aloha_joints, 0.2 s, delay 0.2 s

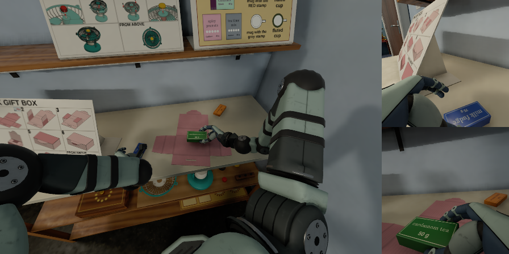R joints 135 46 -35 127 -67 26 -22, 455 -334 831, 53 64 -55, 80 -60 7, 47, tips 13 8 105, 20 67 105, 5 67 105, -9 37 47. L joints 121 -14 47 107 66 36 94, 540 -31 840, 55 -50 -67, -71 -70 -6, 65, tips 13 -1 104, 20 -78 105, 5 -78 105, -9 -34 55. Torso joints 611. Base. Head -34 46. Camera 120 -47 1345, 58 -39 -72, -56 -83 0
[2.112, -0.252, 0.822, 1.863, 1.147, 0.628, 1.642, 0.80, 0.013, -0.001, 0.104, 0.020, -0.078, 0.105, 0.005, -0.078, 0.105, -0.009, -0.034, 0.055, 2.349, 0.802, -0.608, 2.213, -1.178, 0.457, -0.390, 0.58, 0.013, 0.008, 0.105, 0.020, 0.067, 0.105, 0.005, 0.067, 0.105, -0.009, 0.037, 0.047, 0.611, 0.000, 0.000, 0.000, -0.592, 0.799]

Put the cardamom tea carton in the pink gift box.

[2.112, -0.252, 0.822, 1.864, 1.147, 0.629, 1.642, 0.80, 0.013, -0.001, 0.104, 0.020, -0.078, 0.105, 0.005, -0.078, 0.105, -0.009, -0.034, 0.055, 2.229, 0.891, -0.507, 2.174, -1.188, 0.491, -0.467, 0.40, 0.013, 0.013, 0.105, 0.020, 0.065, 0.105, 0.005, 0.065, 0.105, -0.009, 0.037, 0.047, 0.611, 0.000, 0.000, 0.000, -0.591, 0.799]
